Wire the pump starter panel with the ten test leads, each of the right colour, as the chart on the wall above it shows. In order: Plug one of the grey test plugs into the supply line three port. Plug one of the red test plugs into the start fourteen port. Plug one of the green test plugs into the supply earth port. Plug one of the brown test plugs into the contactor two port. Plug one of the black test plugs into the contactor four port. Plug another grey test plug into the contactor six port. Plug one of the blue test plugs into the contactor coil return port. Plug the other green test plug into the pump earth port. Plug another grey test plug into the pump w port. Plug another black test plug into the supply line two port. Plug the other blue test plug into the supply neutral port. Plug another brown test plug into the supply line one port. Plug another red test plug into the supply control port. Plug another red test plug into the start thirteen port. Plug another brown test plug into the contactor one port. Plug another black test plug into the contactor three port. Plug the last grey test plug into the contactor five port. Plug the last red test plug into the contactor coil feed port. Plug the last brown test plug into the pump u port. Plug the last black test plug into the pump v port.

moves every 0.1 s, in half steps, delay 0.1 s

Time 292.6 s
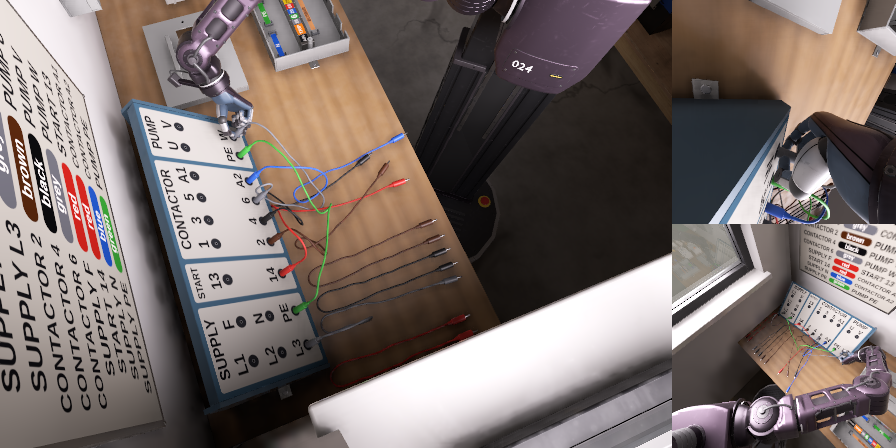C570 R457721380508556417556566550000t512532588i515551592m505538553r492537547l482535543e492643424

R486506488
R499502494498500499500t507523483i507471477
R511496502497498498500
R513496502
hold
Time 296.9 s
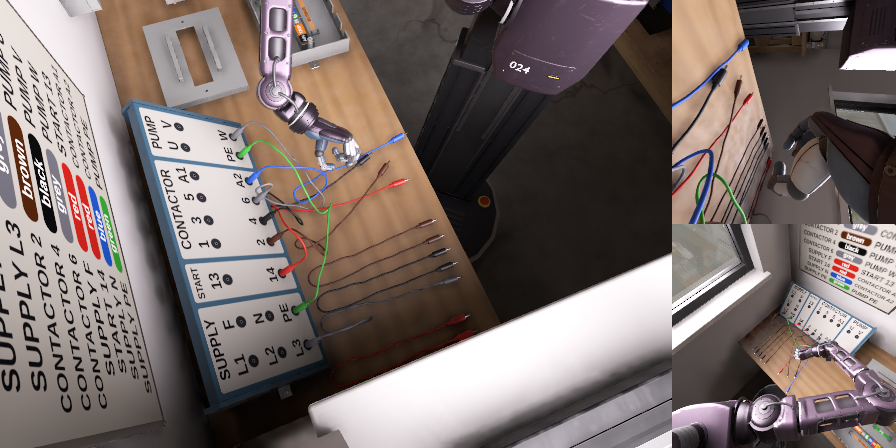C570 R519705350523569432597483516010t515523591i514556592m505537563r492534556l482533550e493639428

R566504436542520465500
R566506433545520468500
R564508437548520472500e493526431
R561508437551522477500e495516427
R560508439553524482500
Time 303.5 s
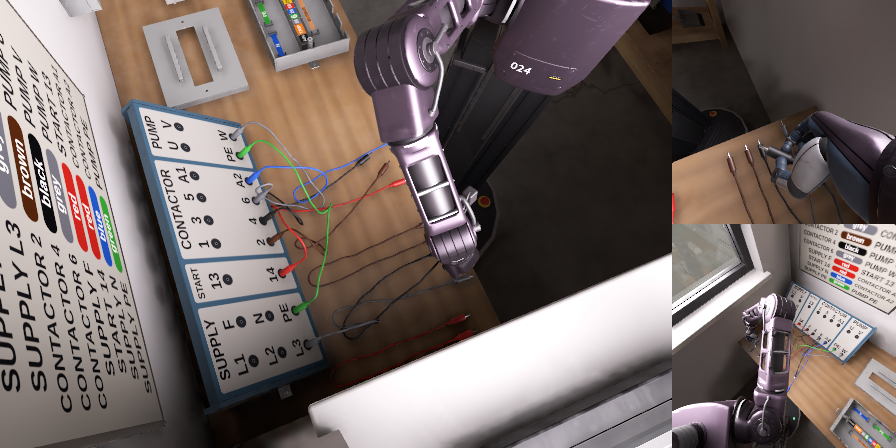C570 R565700313479586547579543457001t515530591i515549592m505538553r491535547l482535543e528611345

R474460500498438506500e478520507
R475464498495440504500e480514508
R472464496492440502500
R468466493488440497500
R467468492483442493500
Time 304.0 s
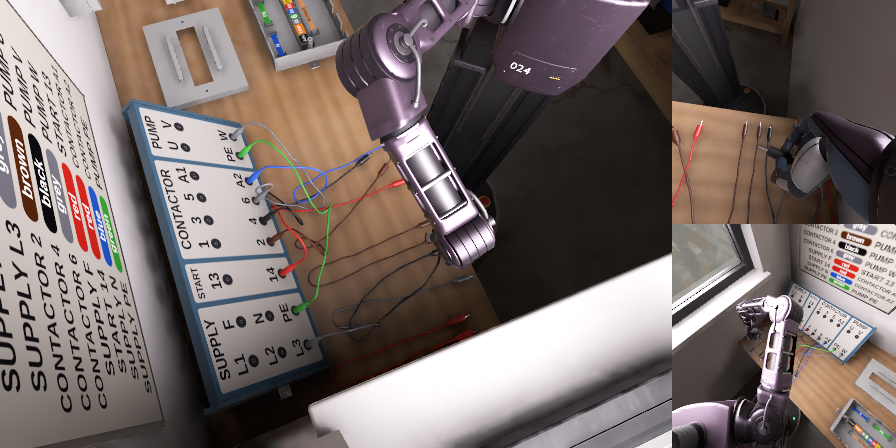C570 R557691312456586525589546500001t515530591i515549592m505538553r491535547l482535543e523614348

R463470487477444492500
R461472484472446491500
R457476481467450488500
R457480479463456487500
R456484473456460487500
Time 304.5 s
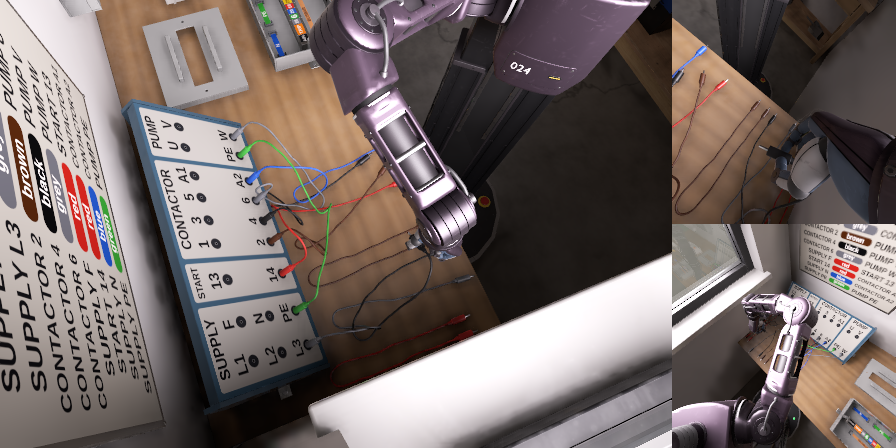C570 R546684306461591484585542531001t515530591i515549592m505538553r491535547l482535543e515613356

R455488470452464490500
R453492466448468492500
R451496465445474492500
R452502461443478496500
R451506458442480497500
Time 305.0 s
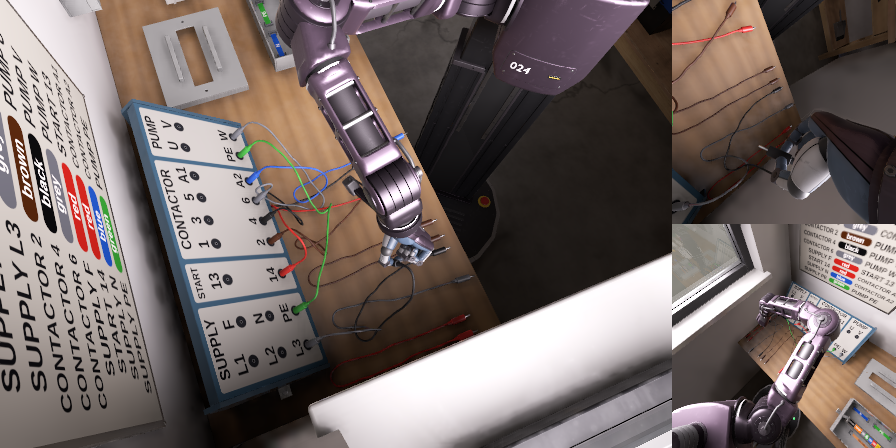C570 R535682296479576438579550534001t515530591i515549592m505538553r491535547l482535543e502619370

R449512454441482499500
R447518450441486502500
R443524445441490506500
R440530441441492509500
R433540439448494509500
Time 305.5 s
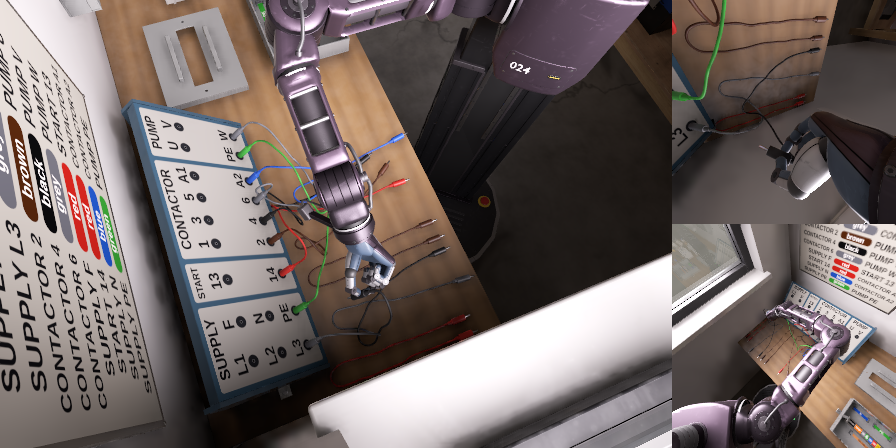C570 R521685283488536407575565515001t515530591i515549592m505538553r491535547l482535543e495632380

R425550436460496510500
R423558439474500507500
R426562449
R437560458
R452552471498500499500
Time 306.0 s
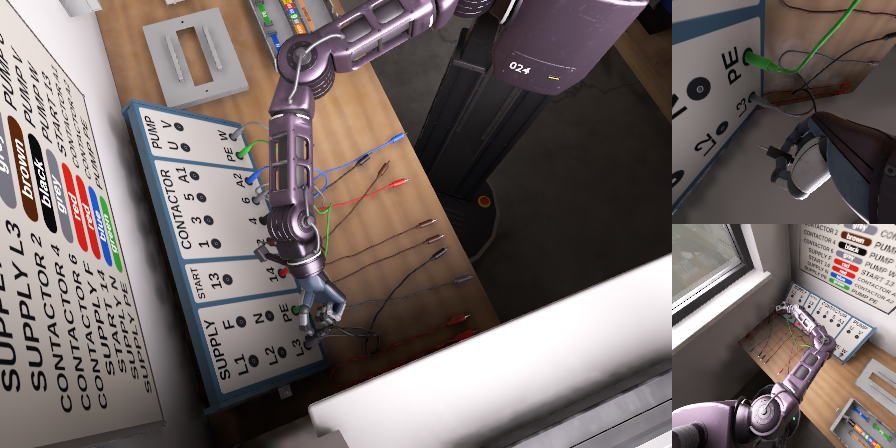C570 R501697268489511401571571500001t515530591i515549592m505538553r491535547l482535543e500654375

R471536483
hold
R500504500
hold
R504498501
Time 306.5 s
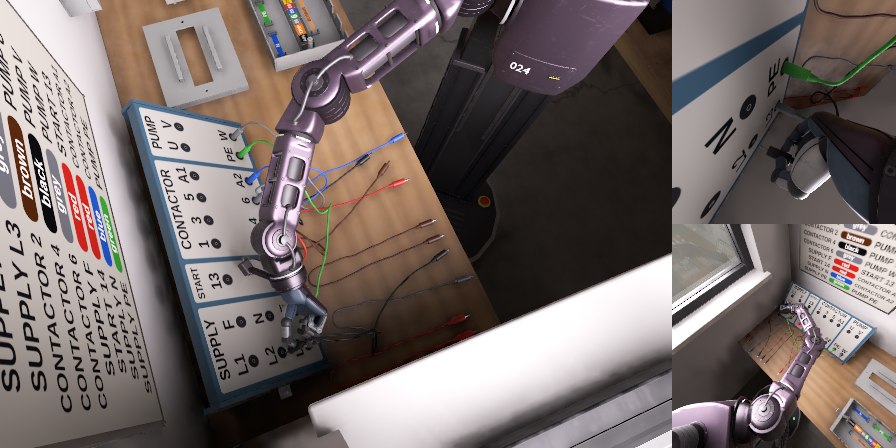C570 R496704265489511401571570500001t515530591i515549592m505538553r491535547l482535543e506661368

hold
R500500500503502499500
R497502501504502498500
R497504501504502498500
R498502499
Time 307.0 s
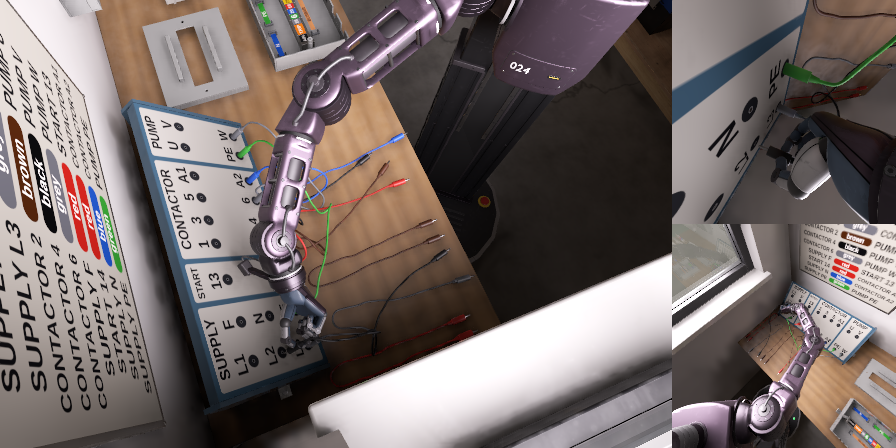C570 R495704265488513402572570500001t515530591i515549592m505538553r491535547l482535543e506661368

R497502501
R497500501
R499502502
R500502500
R500504500
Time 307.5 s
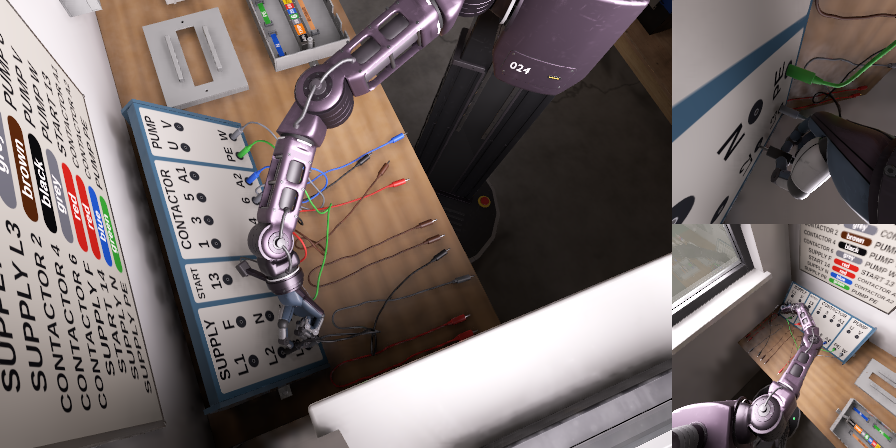C570 R494705265488513402572569500001t514530591i515549592m505538553r491535547l482535543e507662366

R498504499
R502498501
hold
hold
hold
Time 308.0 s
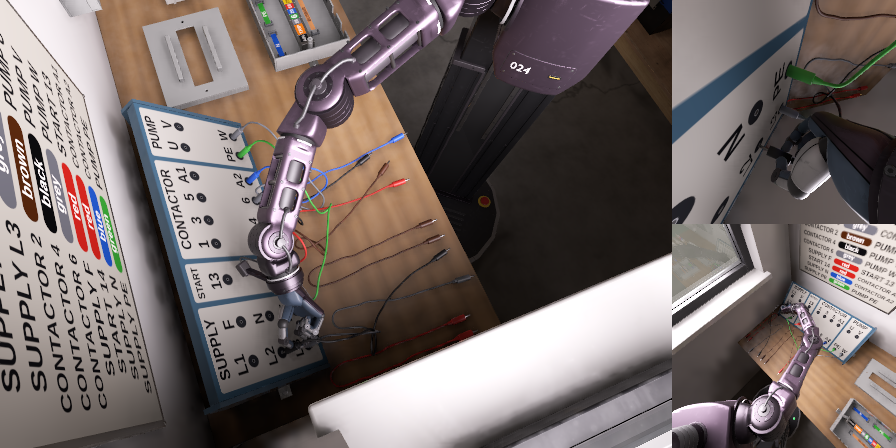C570 R494705265487513402572569500001t515530590i515549592m505538553r491535547l482535543e507662366

R504498501
hold
R503498499503502499500
R502498497508508498500
R501500496510512499500
R501502498507508500500
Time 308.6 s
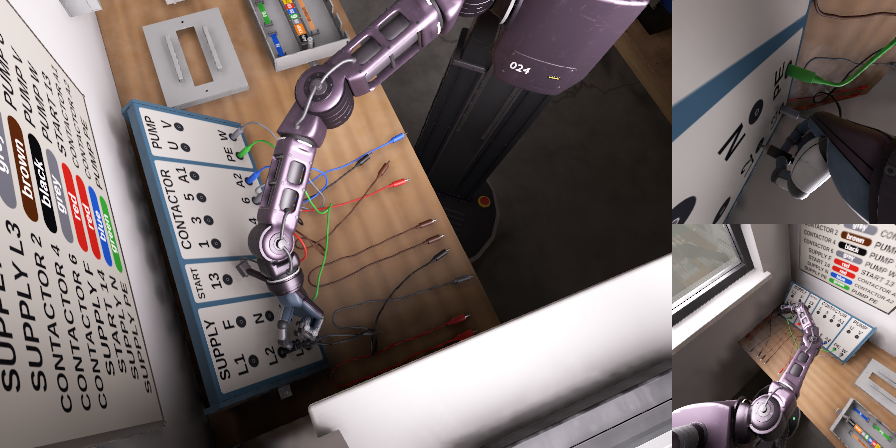C570 R494705264485516402572569500001t515530590i515549592m505538553r491535547l482535543e507661366

R500502500
hold
hold
R498504503
R495508504t505526480i507474478r500501499
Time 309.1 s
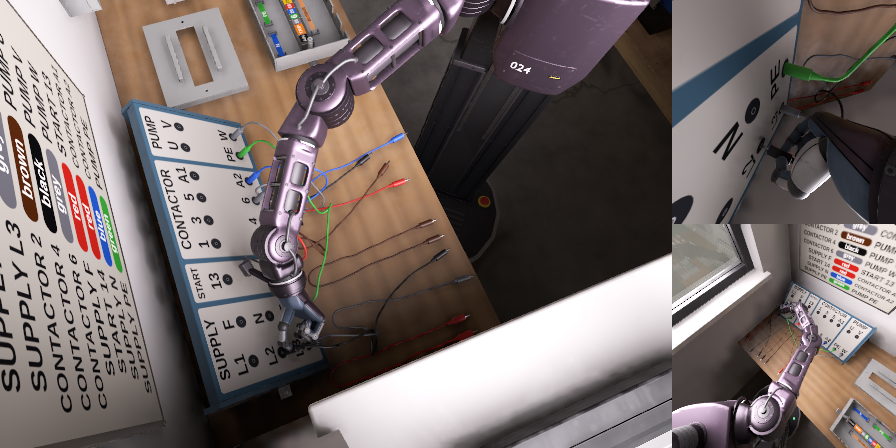C570 R494705264482519403572569500001t514530590i515549592m505538553r491535547l482535543e507660365

R489510502503502499500t505527479i507474477
R486510500506504499500
R482510498504506501500i507473476
R481510497504504501500
R477512495504504501500
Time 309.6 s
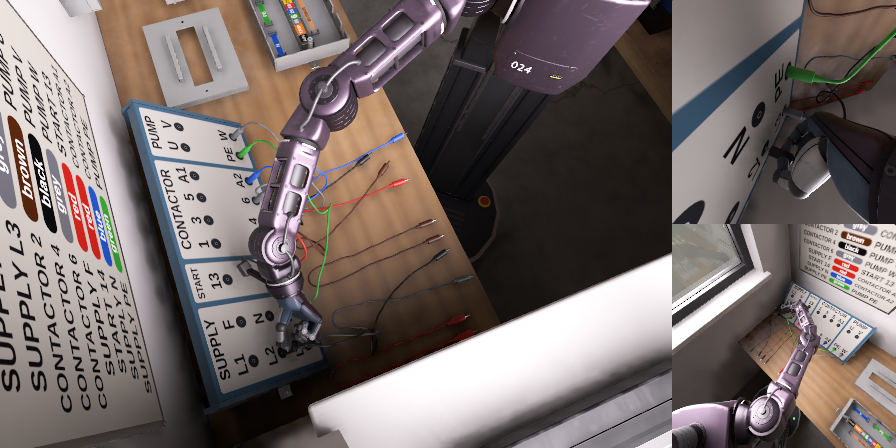C570 R492706264481521404573569500000t513531590i515550593m505538553r492536547l482535542e509660363

R474512492
R471514493503504502500t508524481i508472475
R470516495t507524481i507471477
hold
R478512497
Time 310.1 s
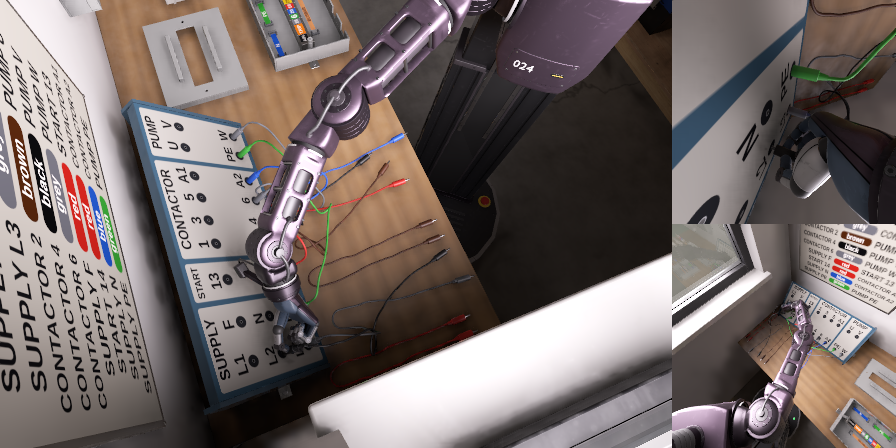C570 R490707263480523405573568501000t511534588i515553592m505538553r492536547l482535542e513660358

R493506503499500502500
R508502506496498502500
R510502507
hold
hold
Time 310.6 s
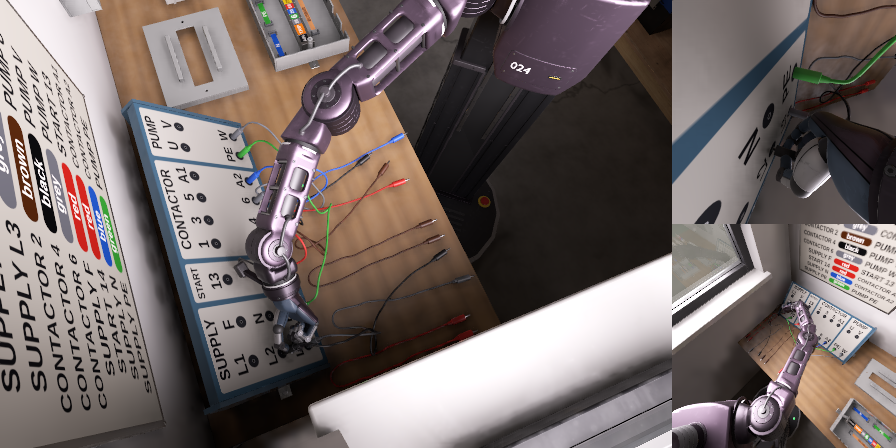C570 R491707263480522404573569500000t511534589i515553592m505538553r492536547l482535542e509660362

hold
R505500503t507521484i506473480r500500501l500500501
R507498504t505511493i503482490m500499504r500498502l500500502
Rt504498500i501496498m500499507r500498505l501498506
R507494504t503493501i499502499m500501506r500498507l500499504
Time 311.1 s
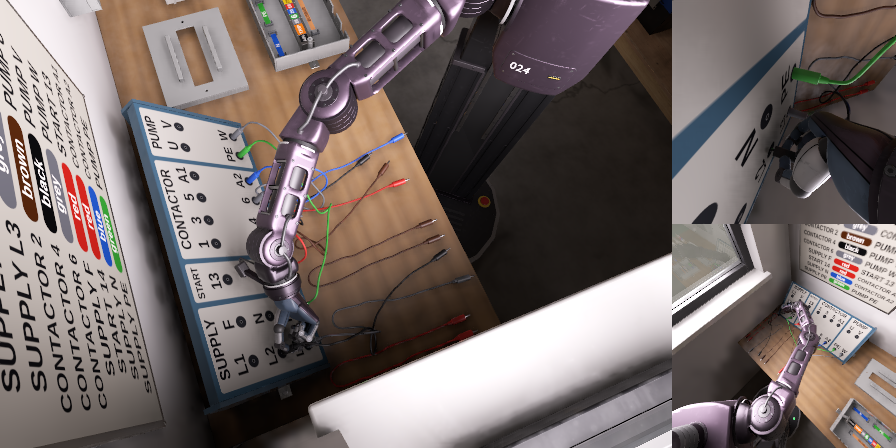C570 R491707264480522404573569501000t512532590i516551593m505537555r492535548l482535544e509660363

R513490502496498499500t503493501i499503499m500500505
R519484500494496498500i499503499m500500503l500500501
R516486501t500498500l500500501
Rt499500500r500500501l500500501
R503498502500498500500i500500501l500500501
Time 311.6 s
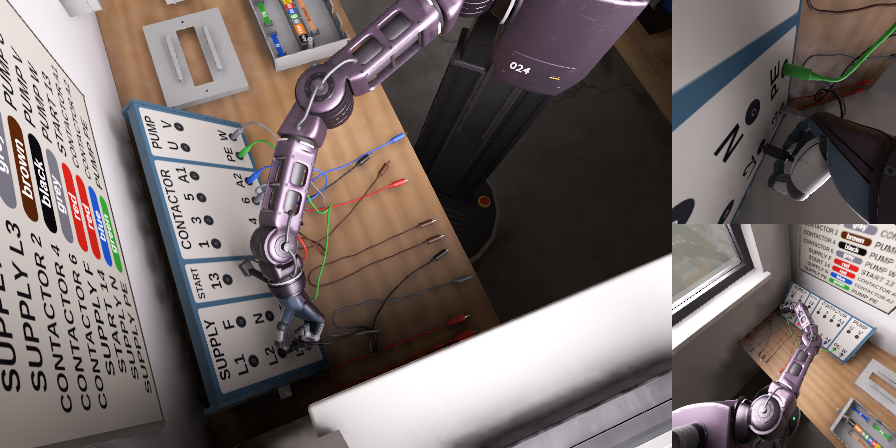C570 R494705264482519404573568500008t515525591i515554591m505537562r492533554l482533548e507659365

Rt500501500l500500501
hold
R504498501
Rl501499501
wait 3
Rt500504500i501495500
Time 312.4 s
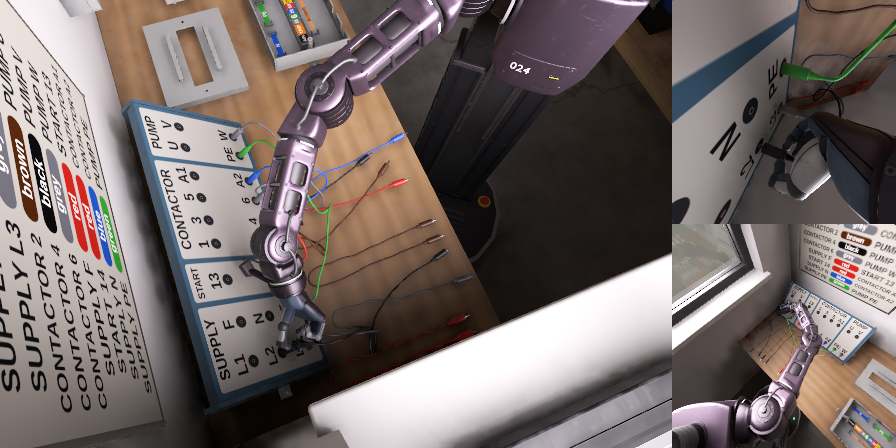C570 R494705264483520403573568501007t515526591i515554592m505537562r492533555l482533550e507660365

hold
Ri500494500
Rt500498499i500499499
Rt501509495i502489494m500500499r500501499l500500499
Rt503520487i505480485m500500497r500500498l500500498
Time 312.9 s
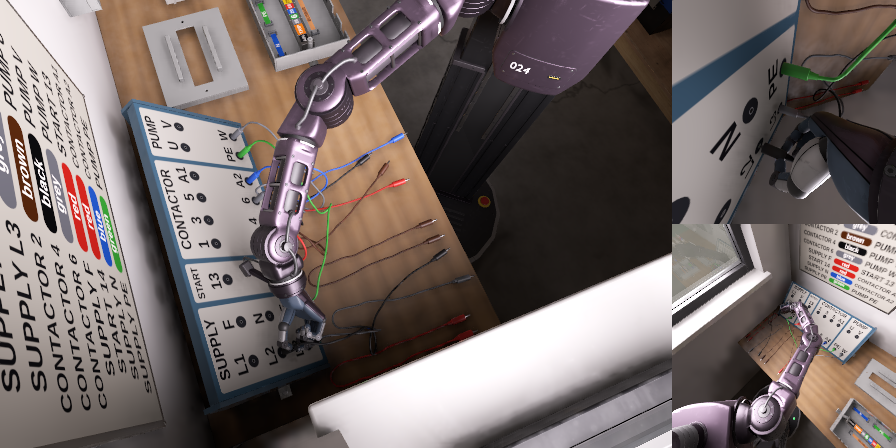C570 R494705264483520403573568501004t514527591i515550592m505537562r492533555l482533550e507660365

R502498501t504527481i506476479r500500497
R496500499502502501500i506476479m500500497l501500498
R491502499504504501500i506477480m500500497r500500498l501501498
R485504497504504501500i506476480r500500498
R479508496t505525482m500500497r500500498l500500498
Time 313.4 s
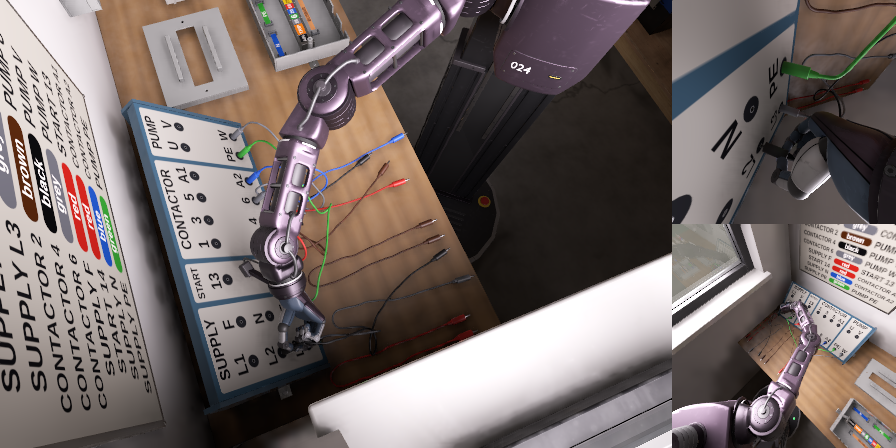C570 R494705263482521404573568501000t514530589i515548591m506537557r492533552l483533547e508659364

R474510495502504501500
R472514496m500500498r500500498l500500498
R466516494m500500498r500500498
R464518496
R468520498t506522487i507473478m500500499r500501498l500501499
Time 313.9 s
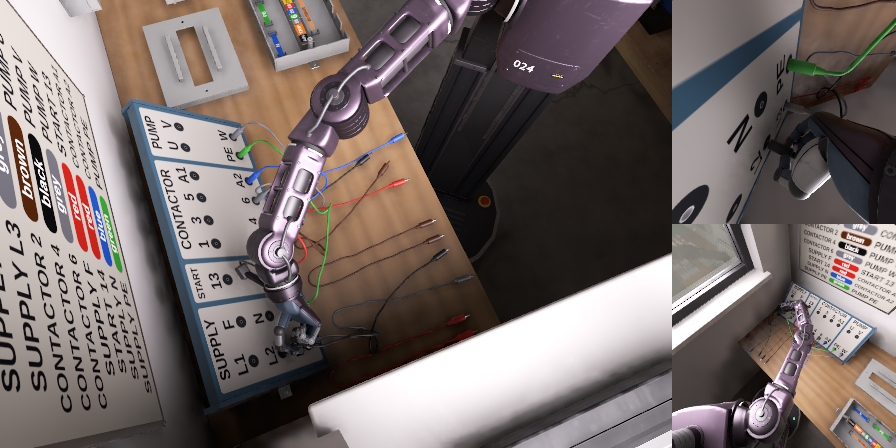C570 R492705262481521404574568501000t513534586i515550592m505539552r492534549l482533544e514660357

R474520500
R488514504502502501500
R503508509
R505508511i507473476r499501499l500501499
R503506509
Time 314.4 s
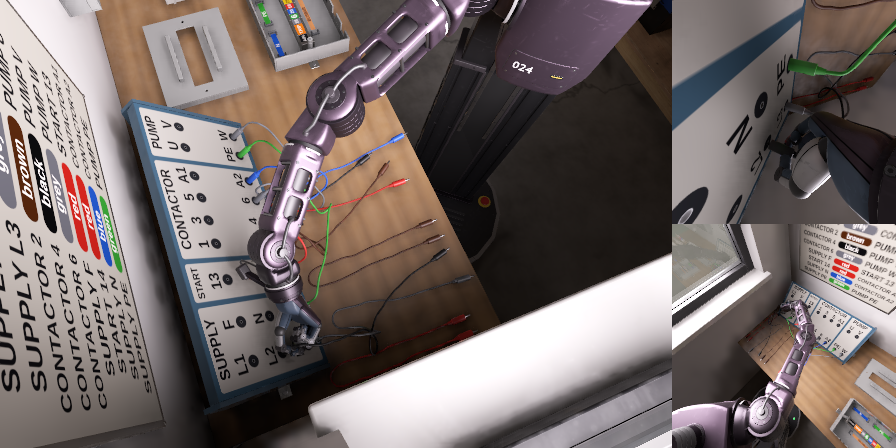C570 R492706262480521404573568500000t513533587i515549593m506539552r492535548l482535543e509659362

Rt506522485i507473475
hold
hold
R500502507t506521486i507475477
R502502508t504512494i504484487m500497504r500500502l501499503
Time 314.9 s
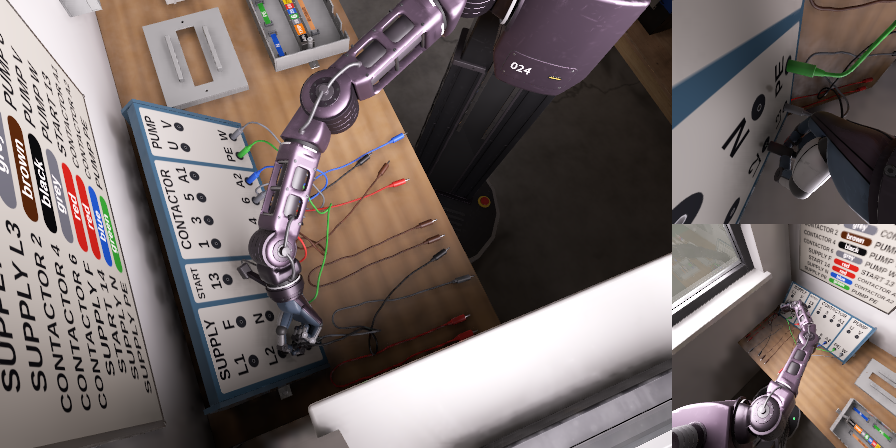C570 R493706262480521404573568500000t512533587i515549593m506539552r491536547l482535543e509659362

R502500508t503499501i501498496m500498508r500499503l501498506
R504498508500500500500t502493503i500505498m500499507r500499505l500499504
R514488512498498499500t503493503m500500506
R524478514496496499500t502494502i500503499m500500504r500500503l500500501
R524480511t501498501m500500504r500500503l500500501
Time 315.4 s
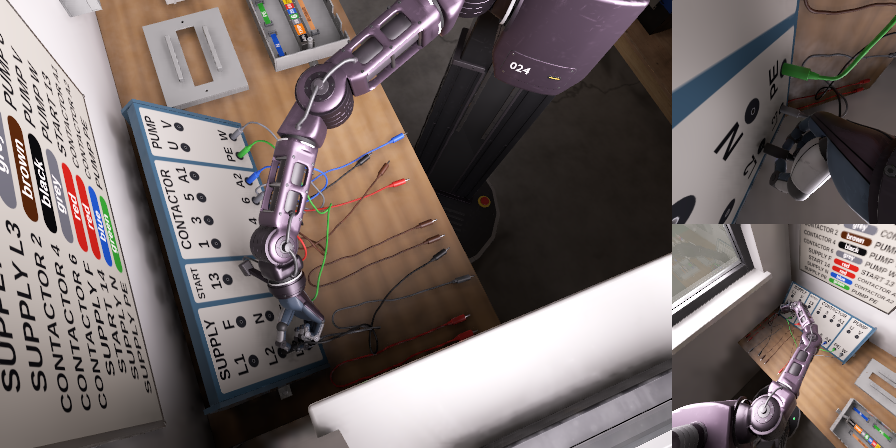C570 R494705264481521404573568500006t515526591i515553591m506536559r491534552l482534547e507659365

R513490506t500500499l500500501
Rt499501499i499499500l500500501
Ri500499500
Rr500499501
Rl501500501
hold
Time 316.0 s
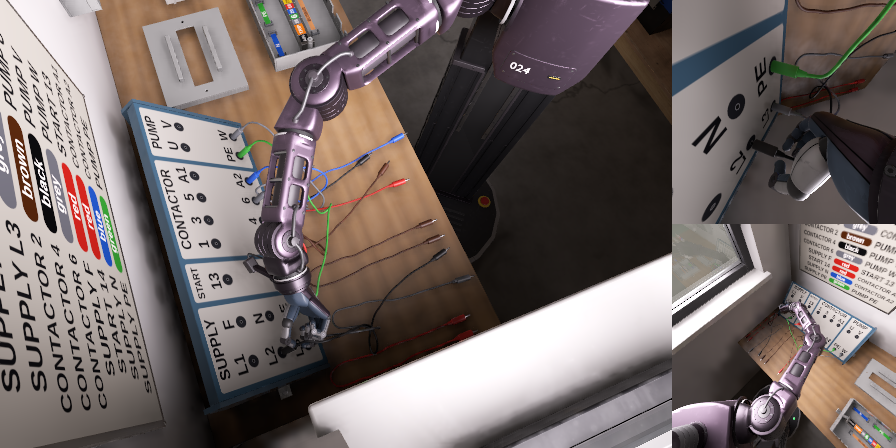C570 R496703265482520404573568500007t514525590i515553591m506536563r491534555l482534549e505658368

Rt500504500i500495500l501499501
hold
Ri500495500
Rt500502500i500495500
Rt500502500i500495500
Rt500503500i501495500
